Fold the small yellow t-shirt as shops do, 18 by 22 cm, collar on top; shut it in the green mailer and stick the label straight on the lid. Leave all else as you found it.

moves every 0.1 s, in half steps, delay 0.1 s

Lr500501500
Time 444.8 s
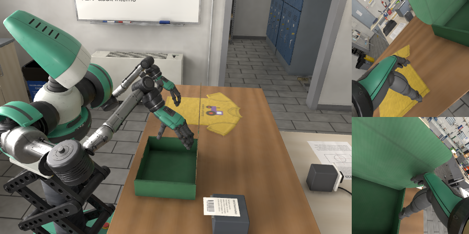C529 R500642461500600500595500468096t515488623i521606624m504606625r487607622l472604602e432620400 L489666580500600499405500533096t515512623i521394624m504394625r487393622l472396602e408675603

R497502503500502500500i500499500m500499500r500499500 L504498499500502500500
R489504506500506500500 L509496495500504500500m500501500
R483508512500512500500t500503501i500498501r500498500l500499501 L518492490500506500500t500497501i500502501r500501500l500501501
R476512517500516500500t500509502i500496501m500497500r500496500l500497502e503480508 L526490484500510500500t500491502i500504501m500502500r500502500l500502501
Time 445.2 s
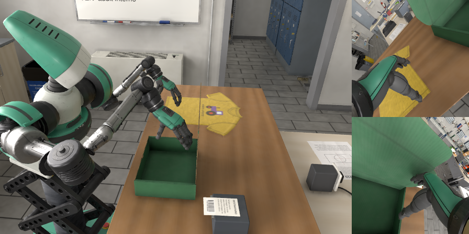C529 R499643462500600500594500465096t515488623i521604624m504606625r487606622l472604602e432620400 L490666579500600499406500534096t515512623i521394624m504394625r487394622l472396602e409674603

R470516523500522500500t500504501i500497501m500496500e504468511 L533488480500512500500t500498500i500501500m500501500r500502500
R462518526500526500500t500509502i500492501m500496500r500495500l500496502e506466517 L541486477500514500500t500488503i500507502m500506500r500503500l500502501
R459520529500528500500t500500499i500498500r500498500l500499501e508466523 L544486474499516498500t500502500i500501500m500503500
R459520529500528500500t500503500i500498500r500496500l500497502e509468526 L544484474499518498500t500501500i500502500m500501500r500501500l500498499
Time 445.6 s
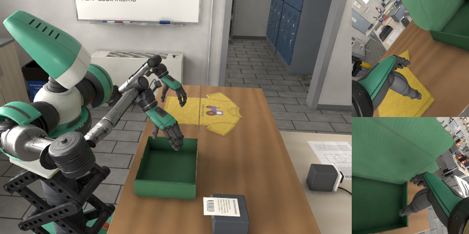C529 R492646467500600500587500450089t515496625i521598626m504602625r488601622l472600605e433615403 L498663575499600499410499543090t515504625i521399626m504398625r488397622l472398604e416669607

R459522529501528502500t500513501i500495501m500496500r500497500e511470530 L544484474499518498500m500501500r500502500l500501501
R457522530501528502500t499500500i500499500m500499500r500497500e512472534 L544484474499518498500t500495501i500502501m500502500r500504500l500503502
R459520529500528500500t500511501i500494501m500496500r500496500l500497501e511470537 L544486474500516500500t500499500i500502500r500503500l500501500
R459522529498528501500t500496499i500501499r500498500l501500500e509466537 L544486474500516500500t500495501i500505501r500504500l500503501
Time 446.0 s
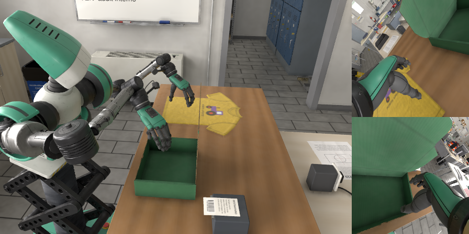C529 R483651473500600500575500433080t515502626i521595626m504599625r488597622l472598606e435609408 L507660570499600499416500554089t515504625i521400626m504400625r488400622l472400605e424662610

R459520529501528502500t500499499i500498499m500495500r500496500l500499500e507466540 L546482473499516498500t500484502i500510501m500504500l500503501
R457522530501530502500t500498499m500495500r500496500l500497502e510474541 L544484474499518498500t500499499i500502499m500504500l500502501
R461516528500526500500t500501499i500497500m500495500r500496500l500499501e507474544 L540484475499516498500i500500499m500504500r500502500
R466518524500522500500t500503500m500499500r500497500l500497502e503472539 L535488479499514498500t500507498i500495499m500501500r500502500l500499500
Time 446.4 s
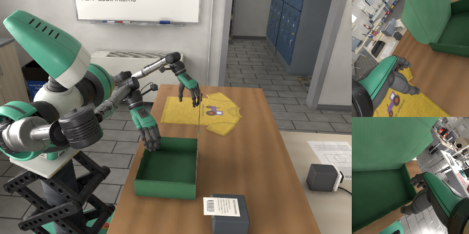C529 R475655479500600499559500419076t515502625i521593625m504594625r488592622l472595607e437603416 L516657564499600500423499564076t515496626i521408626m504404625r488403622l473405607e432650612

R474512517501518502500t501515500i500491500m500496500r500498500l501497501e500476532 L528490484499510498500t500494500i500504500m500504500
R481508513501514502500t500501500i500498500m500497500l500498501e500482523 L521492488499508498500t500499500i500501500m500501500
R488506508501508502500t500508500i500497500l500499501e500488517 L512496492t500494500i500504500m500502500
R495502504500504500500t500493500i500503500 L505496496t500504499i500498500m500499500
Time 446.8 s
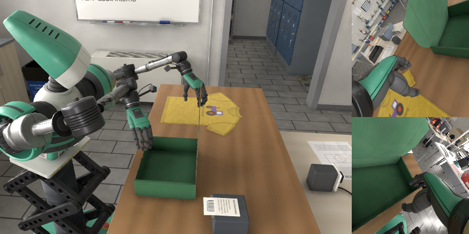C529 R470658483500600499549500413064t515510625i521587626m504590625r488590622l472593608e437598423 L521656561499600500428500569075t515497625i521408626m504406625r488405622l472405607e437640614

hold
hold
hold
L500500500 B500501500
B499504499
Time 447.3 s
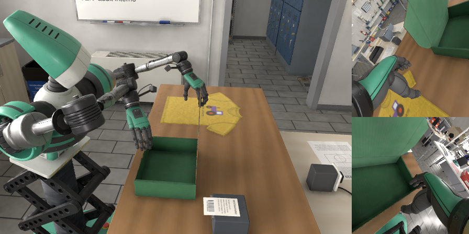C529 R470658483500600499548500412070t515504625i521589626m504590625r488590622l472592608e437597424 L522656561500600499428500569080t515500624i521406626m504406625r488405622l472405607e437639614

B497508497
B496512495
B495515493
B494519492
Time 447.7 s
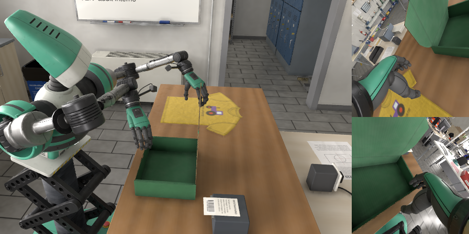C529 R470658485500600500548500412070t515504625i521589626m504590625r488590622l472592608e436597427 L522656563500600500428500570080t515500624i521406626m504406625r488405622l472405607e438639616

B493523491
B492527490
B491530488
B490534487
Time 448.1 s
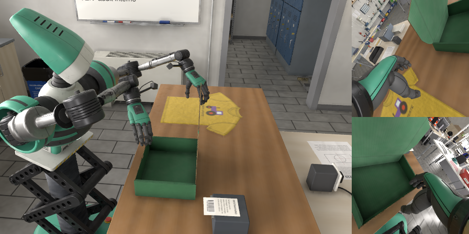C529 R470658492500600500545500411070t515504625i521589626m504590625r488590622l472592608e435597435 L524656568500600500430500572080t515500624i521406626m504406625r488405622l472405607e441639624

B489537485
B488539484
B487542483
B486544483
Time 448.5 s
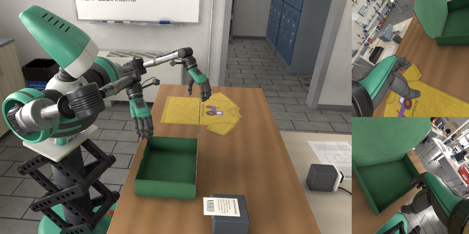C529 R470658504500600500542500409070t515504625i521589626m504590625r488590622l472592608e433597448 L528656578500600499433500575080t515500624i521406626m504406625r488405622l472405607e447639637

B486547482
B485549481
B485551480
B485551479
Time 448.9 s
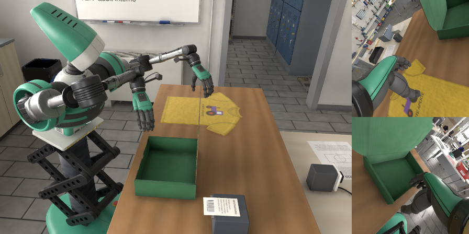C529 R471658519500600500537500407070t515504625i521589626m504590625r488590622l472592608e431597465 L532656589500600500437500578080t515500624i521406626m504406625r488405622l472405607e455639653

B485552479
B484553479
B483554479
B483555479
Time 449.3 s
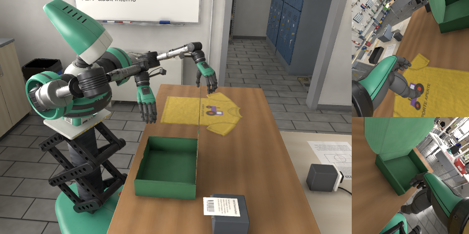C529 R473658535500600500531500405070t515504625i521589626m504590625r488590622l472592608e430597484 L539656602500600500442500581080t515500624i521406626m504406625r488405622l472405607e465639670

B484555479
B484554479
B484552479
B485552479
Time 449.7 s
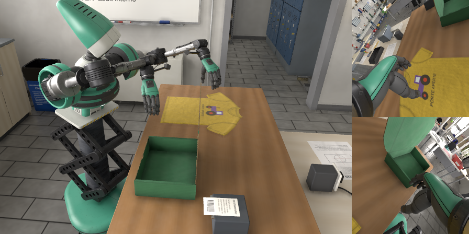C529 R476658553500600499525500403070t515504625i521589626m504590625r488590622l472592608e430597504 L546656616500600499447500585080t515500624i521406626m504406625r488405622l472405607e477639688

B485551480
B485549481
B485547481
B487545482
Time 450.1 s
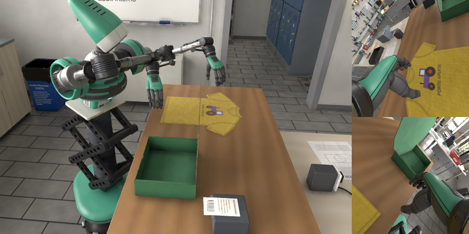C529 R480658569500600500520500402070t515504625i521589626m504590625r488590622l472592608e431597523 L553656628500600499452500588080t515500624i521406626m504406625r488405622l472405607e488639703

B487543483
B488540484
B488538485
B490535486
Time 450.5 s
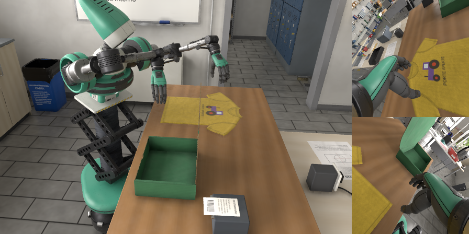C529 R485658582499600500515500401070t515504625i521589626m504590625r488590622l472592608e433597538 L560656637500600499457500590080t515500624i521406626m504406625r488405622l472405607e499639716

B490531488
B492527489
B492524491
B494521492
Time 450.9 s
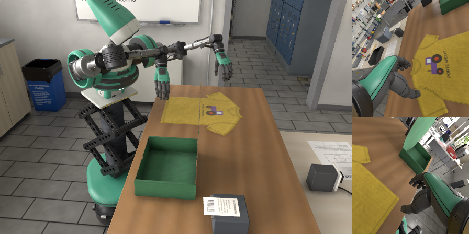C529 R488658592499600500511500401070t515504625i521589626m504590625r488590622l472592608e435597550 L566656644499600499460500592080t515500624i521406626m504406625r488405622l472405607e508639725

B494517493
B496513494
B497509496
B499505498
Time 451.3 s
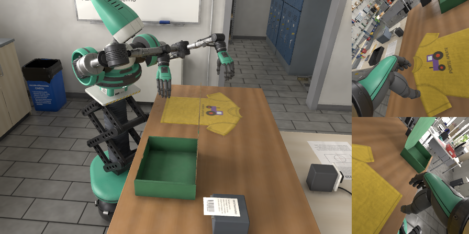C529 R490658597499600499509500400070t515504625i521589626m504590625r488590622l472592608e436597557 L569656648499600499462500592080t515500624i521406626m504406625r488405622l472405607e513639730

hold
hold
hold
hold
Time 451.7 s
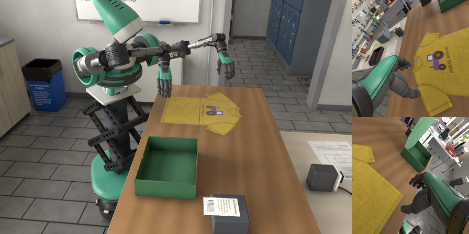C529 R490658598499600500509500400070t515504625i521589626m504590625r488590622l472592608e436597558 L570656648499600500462500593080t515500624i521406626m504406625r488405622l472405607e513639731

hold
L502500489500502500500
R498500501500502500500t500501500i500499500l500499500e499486509 L503500473500504500500t500499500i500501500m500501500r500501500
R496502501t500503500i500498500m500499500e498480513 L507502459500508500500
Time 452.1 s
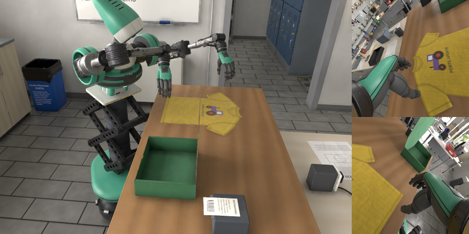C529 R490658598500600500509500400070t515504625i521589626m504590625r488590622l472592608e436597558 L570656648499600500463500593080t515501624i521406626m504406625r488405622l472405607e514638731

R497502503500504500500t500500499i500499500r500499500e498480513 L508504451499510498500t500498500m500502500r500502500
R495508504500504500500t500502500i500499500e501484515 L511508441499512498500t500495501i500501500m500501500l500501501
R497510503499504498500t500507500i500495500m500497500e503488514 L514512430497512499500t500498500m500502500r500502500l499500500
R495516504500504500500t499500500i500500499m500499500r500499500l501498501e503488514 L512518426498514501500t500496500m500501500r500502500l500502501
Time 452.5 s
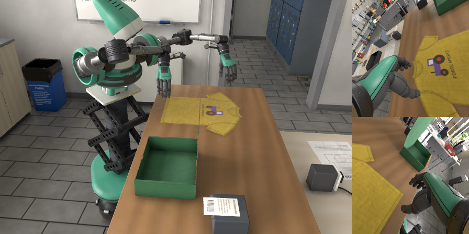C529 R490659599500600499506499400068t515505624i521588626m504589625r488590622l472591608e436593560 L571657638500600500469500595077t515498624i521407626m504407625r488407621l472405607e516615728

R497518503500506500500t499500500i500501500l500499501e505492513 L512524426498514501500t500492500i500504500m500502500r500502500l500502501
R497520503498506501500t500496500 L512526430497514499500t500499500i500499500m500501500
R495524504498506501500t500499500i500500501r500499500 L509528433497514499500t500494500i500503500m500503500r500502500
R495528504500506500500t500499500i500499500 L508530438497516499500t500503500
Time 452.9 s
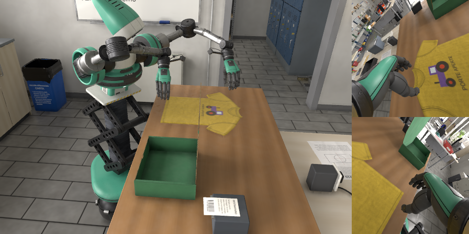C529 R489663599500600499503499400066t515507625i521588625m504588625r488589622l472590609e437592562 L574661624499600500478500597068t515492625i521409626m504409625r488409621l472408608e521602714

R495530504t500499500i500501500 L507534440497516499500t500502500i500501500r500502500l500502501
R495532504500504500500t500504500i500499500m500499500e513528495 L508536444497514499500i500502500m500502500
R495534504498506501500t500501500i500499500r500499500l500499500e520542495 L508536449497514499500t500500499m500502500r500502500
R496534506498506501500t500504500i500497500e521550493 L509538452498514501500t500497500i500501500m500501500l500501500
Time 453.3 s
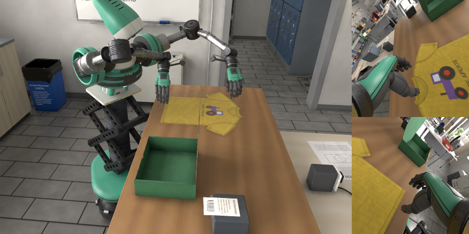C529 R488669600500600499499499400066t515506625i521588626m504588625r488588622l472590609e439595563 L576668612500600499488501599068t515494625i521410626m504411625r488411621l472409609e527602701

R496536506500506500500t500499500i500499500m500499500r500499500 L508538455498514501500t500489500i500504500m500503500r500502500l500502500
R495538504t500502500e512554487 L506540458497512499500t500498500i500499500m500501500l500501500
R494538502499504498500t500499500r500498500l500499500e512562487 L503542461497512499500t500493500i500503500m500503500r500502500l500501500
R495546504500504500500t500504500i500498500m500499500e514570491 L504548463500512500500t500504500m500501500
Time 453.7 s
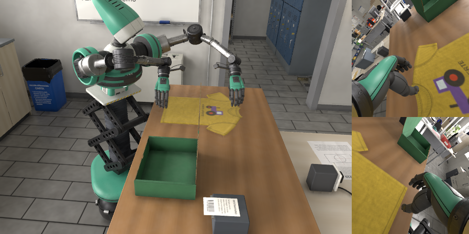C529 R488677601499600498495498400063t515509625i521586626m504586625r488587622l472589609e443605561 L578676602499600498498502600059t515487624i521413626m504414625r488412621l472412609e530606690

R497550503500504500500t500500499i500499500m500498500e511564496 L503550465500510500500t500503500i500501500m500502500r500502500l500501500
R497554503500504500500t500503500m500499500e509566495 L503554473500508500500i500501500m500501500l500501500
R497546503499504498500t500499500i500499500m500499500l500499500e505560496 L504546480497508499500i500501500
R497538503t500499500e501550496 L502536487
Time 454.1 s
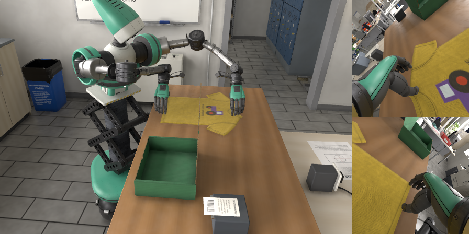C529 R487687601499600498492498400060t515510624i521585626m504585625r488586622l472587609e445619559 L578687595499600498505502600061t515490624i521414626m504415625r488414621l472413609e533613681

R496526501500502500500e499534498 L500524489499504498500
Re500518500 L498512494500502500500
R498504501
hold
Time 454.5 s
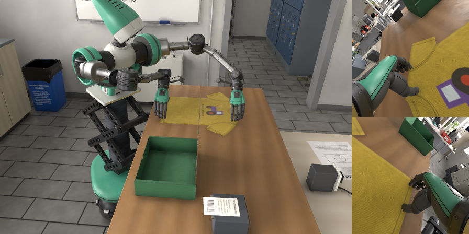C529 R486693602499600498491498400060t515509624i521584626m504585625r488586622l472586609e445627559 L579693593499600498509502600061t515491624i521415626m504415625r488415621l472413609e533617677

hold
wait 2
R500506500e499510498 L500504500
R500510500e500518500 L500510500
R500508500e497516497
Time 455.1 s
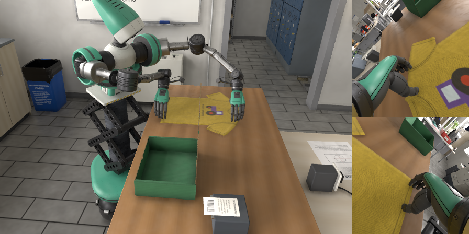C529 R486693602499600498491498400060t515509624i521584626m504585625r488586622l472586609e445627559 L579693593499600498509502600061t515491624i521415626m504415625r488415621l472413609e533617677

R500502500 L500502500
hold
hold
hold
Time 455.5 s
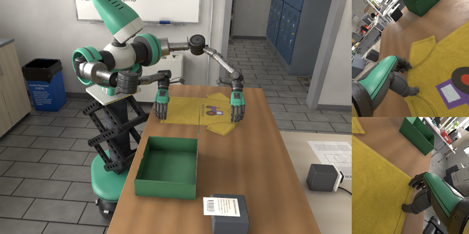C529 R486694602499600498491498400060t515509624i521584626m504585625r488586622l472586609e445629559 L579694593499600498509502600061t515491624i521415626m504415625r488415621l472413609e533618677

R500504500 L500502500
R500506500m500499500e499512498 L500504500
L500504500
hold
hold
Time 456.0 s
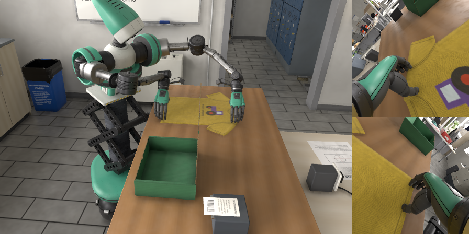C529 R486694602500600498491498400060t515509624i521584626m504585625r488586622l472586609e445631559 L579695593499600498509502600061t515491624i521415626m504415625r488415621l472413609e533619677

hold
Rt501500501 L500502500
L500504500
L500504500
R498506501i500501499
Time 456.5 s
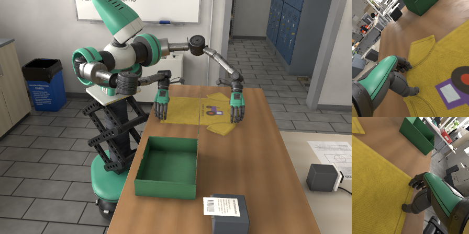C529 R486694602500600498491498400060t515509625i521584626m504584625r488586622l472586609e445631559 L579695593499600498509502600061t515491624i521415626m504415625r488415621l472413609e533619677

Rt501500500
Rm499500500
Ri500500501 L500500500
L500502500
L500504500
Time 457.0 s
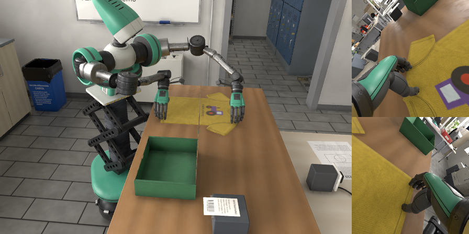C529 R486694602500600498491498400060t515509625i521585625m503584625r488586622l472586609e445631558 L579696593499600498509502600061t515491624i521415626m504415625r488415621l472413609e533619677

hold
Rm500500501
L500502500
Ri500500499m501500501
Rt500502499i500498499m500498500r500497500l500498500 Lt500498500i500502500m500502500r500502500l500502500
R500506500500500500500t500505500i500498500r500494500l500495500 Lt500494500r500506500l500505500
Rt501518498i500492500m500494499r500493500l500495500 L500504500502500499500t501482498i500508499m500505499l500505500
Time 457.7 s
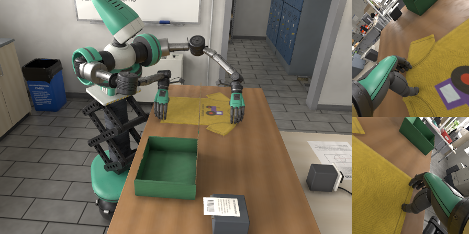C529 R486694602500600498491498400059t515509625i521584625m504584626r488585622l472586609e445631558 L579696593499600498509502600060t515491624i521416626m504416625r488415621l472414609e533619677

R500504500t502532494i500485498m500490498l500496500 Lt502468494i500516498m500509498r500505500l500504500
Rt503535491i500482497m501488498r500496500l500496500 Lt503462490i500520497m500512498r500504500l500504500
Rt501521495i500487498m500490499r500493500l500493500 Lt502477494m500510499r500507500l500507500
Rt500502501i500494500m500493501r500490500l500490500 Lt500496500i500507499m500508500r500510500l500510500
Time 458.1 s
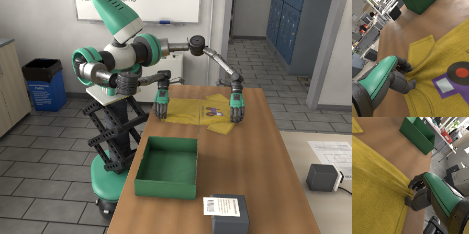C529 R486695602500600498491498400021t517536620i521570624m504575623r488578622l472580609e445631558 L579696593500600499509501600021t516463620i521430624m504425624r488421622l472419609e533619676

Rt499493504i500499501m500497501r500493500l500493500 Lt499507504i500501501m500503501r499507500l500507500
Rt499486504i500505501m500503501r499500500l500501500 Lt499515505i500494501m500498501r499500500l500500501
Rt498479504i500510501m500508501r500507500l500507500 Lt498523505i500488502m500492501r500493500l500493500
Rt499479503i500511501m500509501r500508500l500509500 Lt499523504i500487502m500491501r500492500l500492500
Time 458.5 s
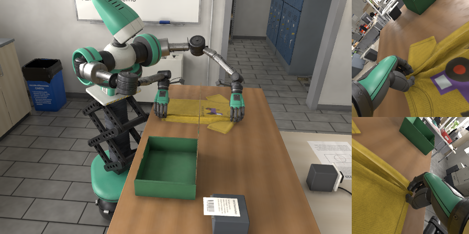C529 R486695602500600498491498400016t516537621i521566624m504569624r488570622l472572609e445631559 L579696593500600499509501600013t516461621i521435624m504431624r487430622l472428609e533619676

Rt499482502i500510501m500508501r500506500 Lt499520502i500489501
Rt499486501i500507501m500506501 Lt500516501i500493501
Rt499489501i500505501m500504501 Lt500513500i500496500
Rt500491500m500503501 Li500499500
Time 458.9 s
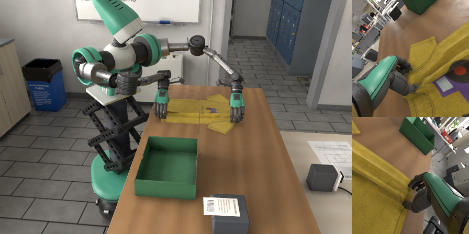C529 R486694602500600498491498400046t515517624i521578625m504578625r488578622l472580609e445631558 L578696593500600499509501600046t515483624i521422625m504423625r487422622l472420609e533619676

Rt500502500i500501500m500501500r500496500l500496500 Lt500498500r500504500l500504500
Rt501516498i500493499m500497499l500495500 Lt500485499i500506499m500502500r500505500l500505500
Rt502531494i500485498m500493499 Lt502471495i500513498m500506499
Rt504542487i499478496m500489498 Lt503460488i500520496m500510498
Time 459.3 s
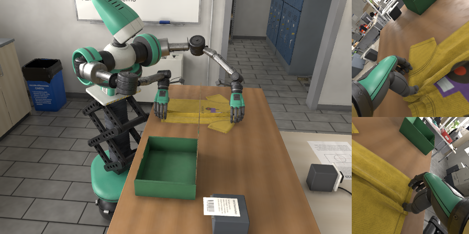C529 R486694602500600498491498400049t515515624i521579625m504579625r487575622l472577609e445631558 L579696593500600499509501600048t515485624i521422625m504423625r487425622l472423609e533619676

Rt504536486i499479495m500488498r500497500l500497500 Lt504465486i499519495m500512497r500503500l500503500
Rt502517494i500487497m500490499r500493500l500494500 Lt501483494i500512497m500509498r500506500l500506500
Rt500504500i500493498r500492500l500493500 L500498500t500497500i500506499r500507500l500507500
Rt499496503i500496499m500499501r500496500l501496500 Lt499504503i500503500m500501501r500504500l500504500
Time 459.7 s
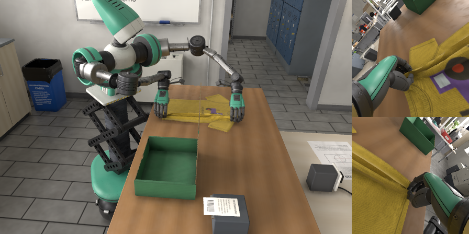C529 R486695602500600498491498400000t517550616i520563623m504566623r487572622l472573609e445631559 L579697593500600499509501600001t517452616i521437623m504435623r487429622l472427609e533619676

Rt498483507i500502501m500504502r500501500l501501500 Lt498516506i500497501m500497502r500499500l500499500
Rt498475507i500507502m500506502r500504500l500504500 Lt498524507i500493502m500494502r500496500l500496500
Rt498475506i501509502m500506502l500504500 Lt498522505i500492502
Rt499480503i501509502m500506502 Li500494502
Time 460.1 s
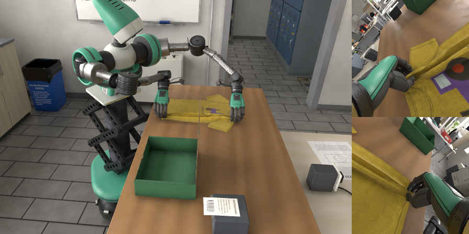C529 R486695602500600498491498400013t516537622i521564624m504566624r487569622l473571609e445631559 L579696593500600499509501600015t516464622i521435624m504433624r487431622l472429609e533619676

Rt499486501m500505501 Lt499510502i500496501
Rt499489501i500504501 Lt500507501i500498500
Rt500499501i500499500m500499501r500498500l500498500 Lt500501501i500502500m500502501r500502500l501502500
Rt501511499i500495499m500498500r500494500l500494500 Lt501494499i500504499m500501500r500506500l501505500
